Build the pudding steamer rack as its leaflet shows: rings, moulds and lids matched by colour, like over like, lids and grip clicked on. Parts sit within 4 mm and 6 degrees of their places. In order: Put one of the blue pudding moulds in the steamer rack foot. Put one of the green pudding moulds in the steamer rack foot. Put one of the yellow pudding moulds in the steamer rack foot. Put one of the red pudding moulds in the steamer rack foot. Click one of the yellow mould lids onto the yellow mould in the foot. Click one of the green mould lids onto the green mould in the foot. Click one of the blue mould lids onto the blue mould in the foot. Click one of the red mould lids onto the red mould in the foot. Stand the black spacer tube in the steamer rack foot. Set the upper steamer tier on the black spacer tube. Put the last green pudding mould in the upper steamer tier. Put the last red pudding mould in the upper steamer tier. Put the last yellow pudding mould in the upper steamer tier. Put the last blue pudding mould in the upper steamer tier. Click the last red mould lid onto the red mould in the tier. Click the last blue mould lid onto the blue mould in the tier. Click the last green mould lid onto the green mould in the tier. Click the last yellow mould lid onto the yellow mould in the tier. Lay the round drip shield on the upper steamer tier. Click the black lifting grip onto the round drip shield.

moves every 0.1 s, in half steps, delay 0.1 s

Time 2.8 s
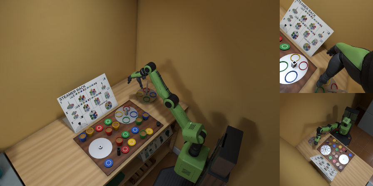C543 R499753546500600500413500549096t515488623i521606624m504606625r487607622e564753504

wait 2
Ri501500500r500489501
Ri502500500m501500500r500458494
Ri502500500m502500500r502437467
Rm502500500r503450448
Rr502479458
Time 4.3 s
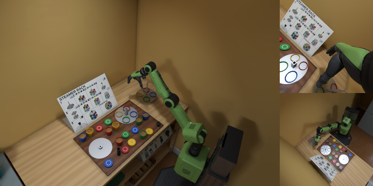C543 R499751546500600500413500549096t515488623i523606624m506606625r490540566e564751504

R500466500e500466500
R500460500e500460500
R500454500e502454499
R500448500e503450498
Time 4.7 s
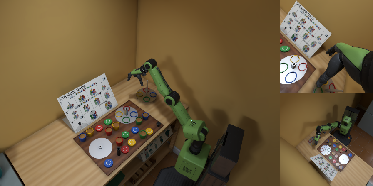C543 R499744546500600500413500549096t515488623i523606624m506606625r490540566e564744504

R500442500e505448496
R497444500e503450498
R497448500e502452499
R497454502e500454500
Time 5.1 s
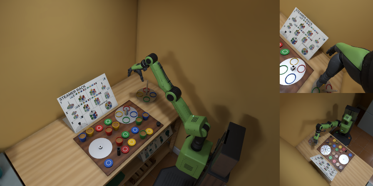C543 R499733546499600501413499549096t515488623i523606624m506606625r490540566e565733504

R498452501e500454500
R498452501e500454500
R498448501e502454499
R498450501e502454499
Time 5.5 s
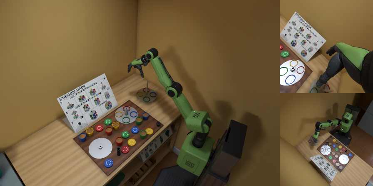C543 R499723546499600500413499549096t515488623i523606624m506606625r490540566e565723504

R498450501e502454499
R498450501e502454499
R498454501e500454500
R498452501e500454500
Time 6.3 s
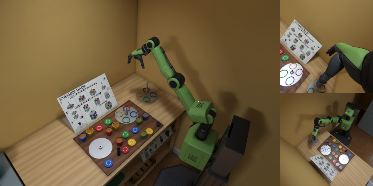C543 R499703546499600500413499549096t515488623i523606624m506606625r490540566e565703504

R498452501e500454500
R498452501e500454500
R498450501e502454499
R497450500e500454500
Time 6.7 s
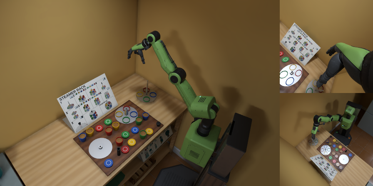C543 R499693546499600500413499549096t515488623i523606624m506606625r490540566e565693504

R497450500e500454500
R498452501e500454500
R498450501e502454499
R498450501e502452499
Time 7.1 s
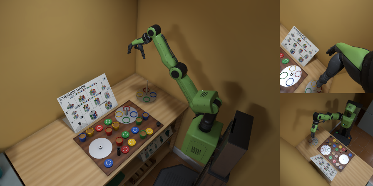C543 R499683546499600501413499549096t515488623i523606624m506606625r490540566e565684504

R498452501e502454499
R498452501e500454500
R498450501e500454500
R498450501e502454499
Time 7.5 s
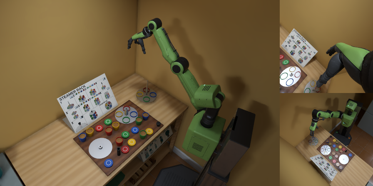C543 R499673546499600500413499549096t515488623i523606624m506606625r490540566e565673504

R498452501e500454500
R498450501e502454499
R498450501e500454500
R498454501e500456500
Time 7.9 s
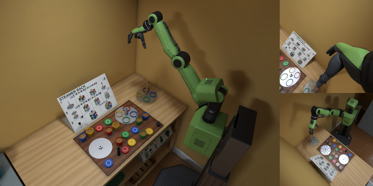C543 R499663546499600501413499549096t515488623i523606624m506606625r490540566e565664504

R498462501e497460502
R497468500e495468504
R499476498e498476501
R500484500e500484500
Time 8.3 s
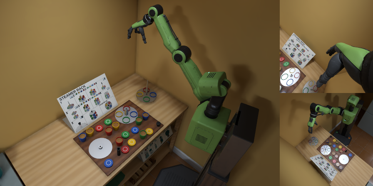C543 R499655546500600500413500549096t515488623i523606624m506606625r490540566e564655504

R502488499e500490500
hold
hold
hold
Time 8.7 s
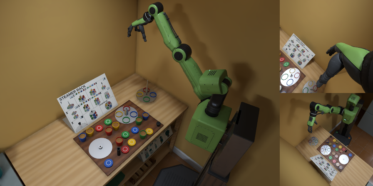C543 R499653546500600500413500549096t515488623i523606624m506606625r490540566e564653504

R500496500
R500484500e500484500
R500468500e498468501
R500452500e502454499
R499448498e503448498
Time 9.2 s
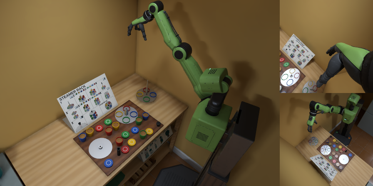C543 R499649546500600500413500549096t515488623i523606624m506606625r490540566e564649504

R500448500e503450498
R500460500e497460502
R498476501e497478502
hold
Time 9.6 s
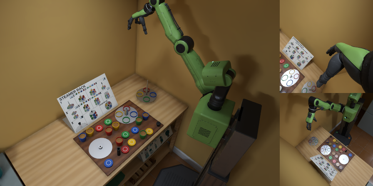C543 R499639546500600500413500549096t515488623i523606624m506606625r490540566e564639504

hold
hold
hold
R499502498t500501500i500498501m500499500
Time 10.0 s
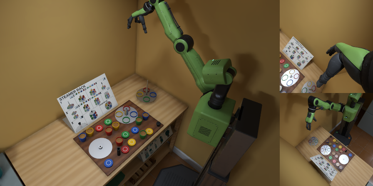C543 R498638546500600500413500549096t515488623i523606624m506606625r490540566e564638504

R491514501499500498500t500503501i500497501m500498500
R482530506500500497500t500509502i500493502m500495500r500500498
R471548508499500496500t500506502i500498501m500499500r500500499
R463566510499502496500t500513503i500495502m500495501r500500498
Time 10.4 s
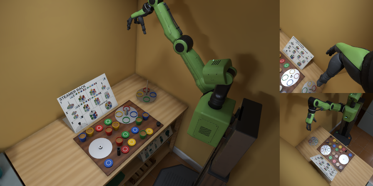C543 R497641546501600500413501549096t515491624i523602626m506604625r490540566e562641505

R460582509502502496500t500499500i501500500m500497500r500500501
R459596508t500504500i500498500m500496500r500500501
R464604504502502499500t500495498i500503498
R468608501502502499500t500499499i500503499m500497500
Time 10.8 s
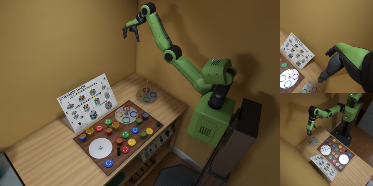C543 R489658548504600501413503550085t515498626i523597627m506599626r490540565e550661510

R478612496i501504498m500498500
R484614492503500500500t500501500i501503498m500497500
R491614487i500503498
R498612484t500502500i500504498m500498500
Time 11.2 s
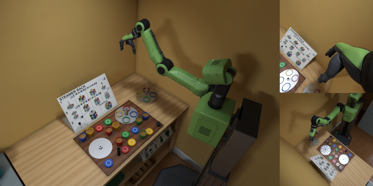C543 R484681548504600503414502551084t515497625i524595627m506597626r490540566e544687512

R505610479500500500500t500504501i500506499m500498500
R511610475501500502500t500517501i500499500m500492500r500500498
R517610473t500501499i500500498m500499499r500500501
R522608472501500502500t500499500i500501500m500498500r500500501
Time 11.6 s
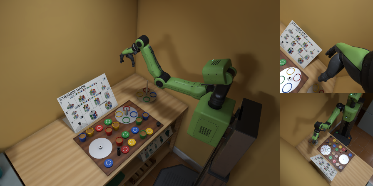C543 R484705544502600504414500551077t515503626i523598627m506593626r490540565e544713510

R526606468t500512499i500495500m500492499r500500499
R531604465500498500500t500499499i500499499m500499500r500500501
R537602463498498501500t500495499i500496499r500500501
R541600461t500500499m501500500r500500499
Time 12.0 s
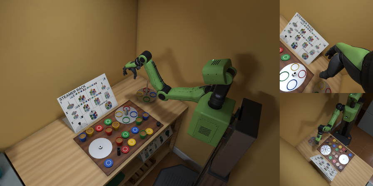C543 R490728537501600504413499550063t515512625i523592627m506587625r490540565e551736505

R545598460498500501500t500498499i500497499m500501500r500500499
R547596459498500501500t500500499m500499501r500499500
R551594458498498501500t500498500i500501500r500500501
R554592456t500501500i501497500m500498500
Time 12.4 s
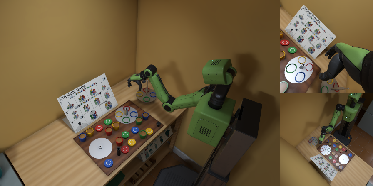C543 R499748529499600504413498550069t515506624i523591625m506589625r490540565e564756496

R554590456498500501500
R553592457497500500500t500502500m500498499
R552592460497500500500t500504500i500499500m500498499
R549590462497498500500t500501500i500498500m500499500
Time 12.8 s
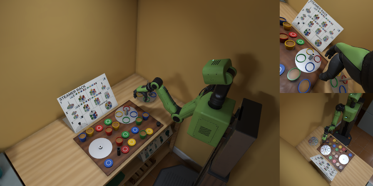C543 R511768520498600502413497549066t515507624i524588625m506587625r490540566e580770485

R541580468
R531570475498498497500
R521558482
R513544488
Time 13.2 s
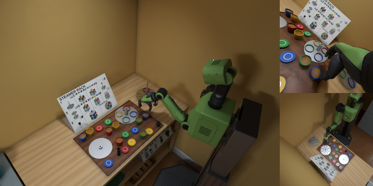C543 R520785514499600501412499548063t515508624i524586625m506586625r490540566e596777475

R508524494
hold
hold
hold
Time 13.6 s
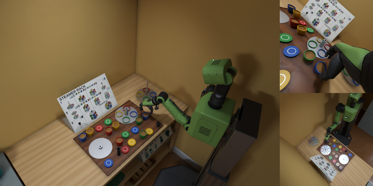C543 R522791512500600500412500548063t515508624i524586625m506586625r490540566e600778472

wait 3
R500514497
R500530497
R502542499
R502544499
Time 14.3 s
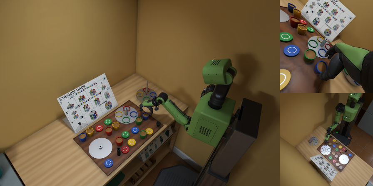C543 R522794512500600500412500548063t515508624i524586625m506586625r490540566e602779472

R502536499
R500524500500500500500
R500512500
hold
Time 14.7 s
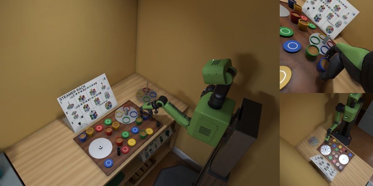C543 R522801512500600500412500548063t515508624i524586625m506586625r490540566e605779470

hold
R500500500t500505500i500495500m500496500
Rt500513500i500487500m500488500
Ri500487500m500488500
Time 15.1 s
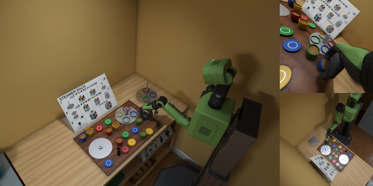C543 R522802512500600500412500548058t515510624i524583625m506584625r490540566e605779470

Rt500501500i500499500m500499500
Rt501508499i499499500m500498499r500500499
Rt501517497i499495499m500495498r500500497
Rt501521496i499490498m500491497
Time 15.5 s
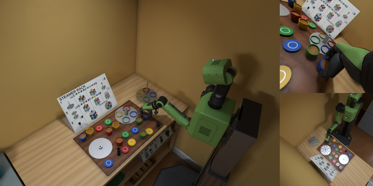C543 R522802512500600500412500548047t515516624i524578625m506579625r490540565e605779470

Rm500490498r500500497
Rt501520496i499488498m500488497r500500497
Rt501521496m500489498
Rr500500497
R499496498
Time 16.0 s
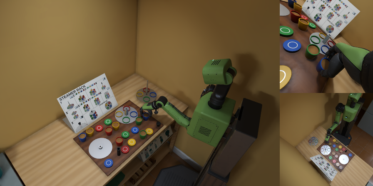C543 R522802512500600500412500548044t515518624i525576625m506578625r490540561e605779470

R499482498r500501497
R500468503500502500500
R500460524500510500500
R505462548500518500500t502521496r500501498
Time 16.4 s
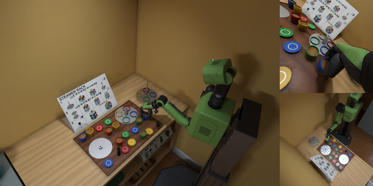C543 R522799512500600500412500548044t515518624i525576625m506578625r490541558e604779471

R509474570500526500500
R514486584500532500500
R517490589500536500500
R522490588500536500500
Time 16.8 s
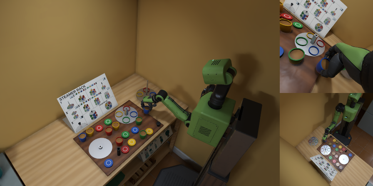C543 R524793525500600500422500563044t515518624i525576625m506578625r490542556e603777483

R525490586500536500500
R528492583500536500500
R533492583502536499500
R538490579502536499500
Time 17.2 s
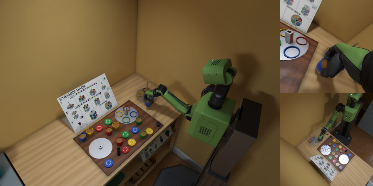C543 R528791543500600499442500581044t515518624i525576625m506578625r490542556e605773497

R538490576502536499500
R537492575502536499500
R535492579503536500500
R531494584503534500500
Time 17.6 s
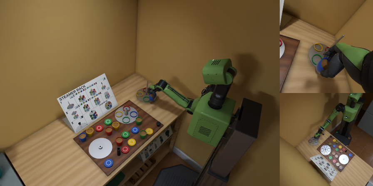C543 R535790559500600499465501594044t515518624i525576625m506578625r490542556e607768507

R523502587502528499500
R516512583502522499500
R507524554
R504530522500500500500
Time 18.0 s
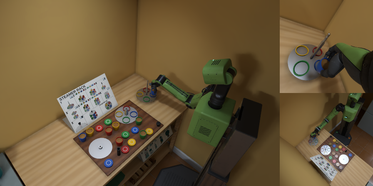C543 R540791576500600500485500599044t515518624i525576625m506578625r490542556e606763516

R503522500
hold
hold
R500500500
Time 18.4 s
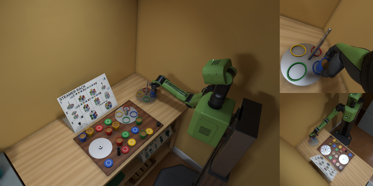C543 R540795579500600500485500599044t515518624i525576625m506578625r490542556e606762516

hold
hold
hold
R495500504
R491504509500498500500
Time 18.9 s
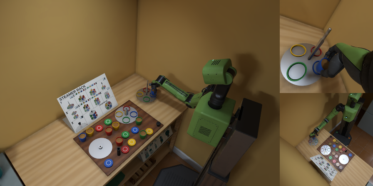C543 R540795579500600500485500599044t515518624i525576625m506578625r490542556e606762516

R493512507500496500500
R497520502500496500500
R500522500500496500500
R500520500t501516497i498492499m500492498r500501500
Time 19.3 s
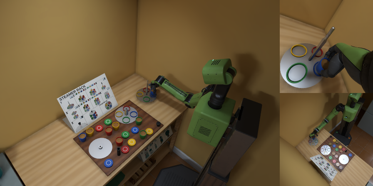C543 R539798580500600499483501599044t515518624i525576625m506578625r490542556e605762516

R500512500500498500500t500505500i499497500m500497500
Rt500499500i500501500m500501500r500499500
Rt500498500i501502500m500502500r500499500
Rt500497500i500503500m500503500
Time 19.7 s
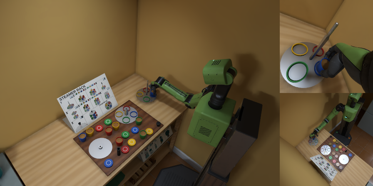C543 R539800581500600500481500598047t515516624i524577625m506579625r490542556e605763515

Rt500497500i500504500m500504500
Rt500493500i499506500m500505500r500499504
Rt500495500r500499507
R500500500r500499508
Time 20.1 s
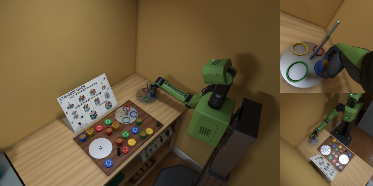C543 R539801580500600500482500598055t515512624i524581625m506583625r490542557e605763515

Rm501500500
Ri500501500r500500503
Rr500500502
hold
hold
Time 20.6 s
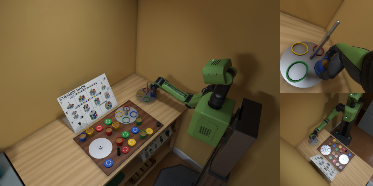C543 R539801580500600500482500598061t515509624i524585625m507585625r490541565e605763515

R500482500500502500500
R499462496500504500500
R500446476502500499500
R500444448502492496500t500499500i500501500m500501500
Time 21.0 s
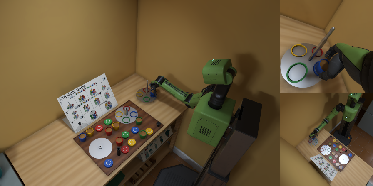C543 R539796580500600500483500599061t515509624i524585625m507585625r490541566e605762516

R500466426501480492500
R501494413501470492500i500501500
R504510413501466492500
R506512419503466493500
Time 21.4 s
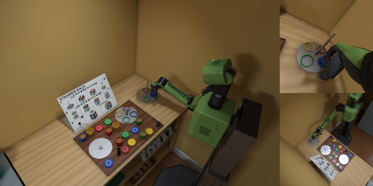C543 R540790564505600502467500595062t515508624i524586625m507585625r490541566e609766512

R504510438501474494500
R503506456500482497500
R499504478
hold
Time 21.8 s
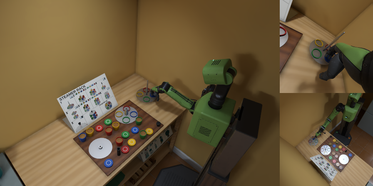C543 R542792553507600505452499588063t515508624i524586625m507586625r490541566e614770505

R499502498499500498500
hold
hold
B500500501
B500500511
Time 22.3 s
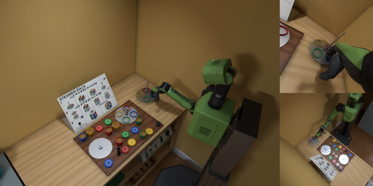C543 R541792553508600504452500587063t515508624i524586625m507586625r490541566e614770504

B500500529
R497498500 B500500546
R496498498 B500500554
R496500498 B500500552
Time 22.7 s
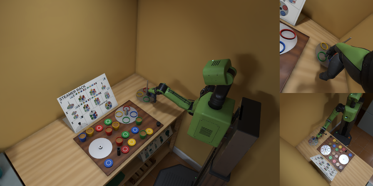C543 R532792548507600504445500584063t515508624i524586625m507586625r490541566e608770504

B500500540
B500500520
R503500500
R504500502
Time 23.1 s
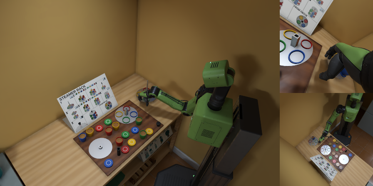C543 R517792537507600505436501577063t515508624i524586625m507586625r490541566e598770503

hold
hold
hold
R497500492502494499500
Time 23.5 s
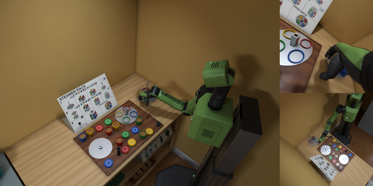C543 R518792538507600505436500577063t515508624i524586625m507586625r490541566e598770504

R494500485503486498500
R488500474503478498500
R484500465505472496500
R484500457505468494500
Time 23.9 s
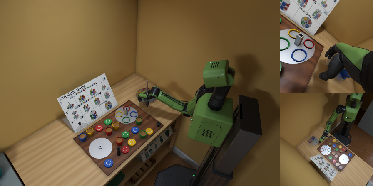C543 R517792535508599508430500571063t515508624i524586625m507586625r490541566e598771502

R483500453505466494500
R483500453506464495500
R485500452508464497500
R486500451508464497500
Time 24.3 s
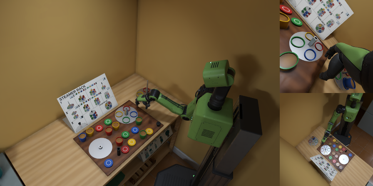C543 R513792525509598516413500549063t515508624i524586625m507586625r490541566e596775493

R488500449508466497500
R488500449508466497500
R488502447508464497500
R490500445509464499500
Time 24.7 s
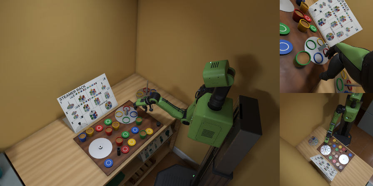C543 R511792516507597523404500528063t515508624i524586625m507586625r490541566e595777486

R493500446509466499500
R494502445509466499500
R495502449510468500500
R497500458507476500500
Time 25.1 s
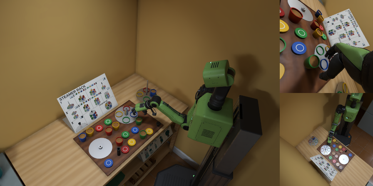C543 R509792505501595531400500503063t515508624i524586625m507586625r490541566e595779476

R499500471504484499500
R498500484
R498500494500498500500
R499500498
